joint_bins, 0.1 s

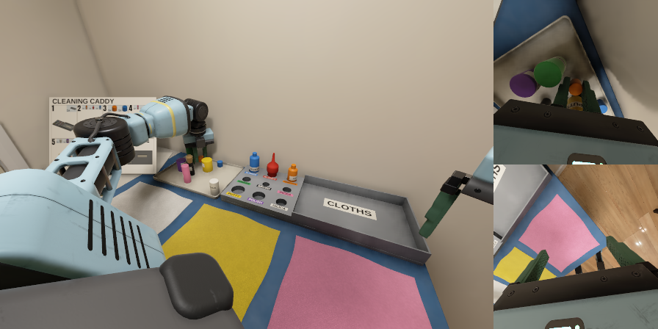R joints 149 7 -92 77 -64 97 -109, 498 19 203, 0 0 -100, 0 -100 0, 110. L joints -30 100 60 57 90 -85 55, 433 757 35, 4 13 -99, 98 -19 1, 23. Torso joints 331. Base. Head 55 30. Camera 190 74 407, 50 71 -50, 82 -57 0

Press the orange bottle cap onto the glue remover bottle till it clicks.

128 128 128 128 128 128 128 255 136 130 129 125 125 119 126 37 128 128 128 128 128 128
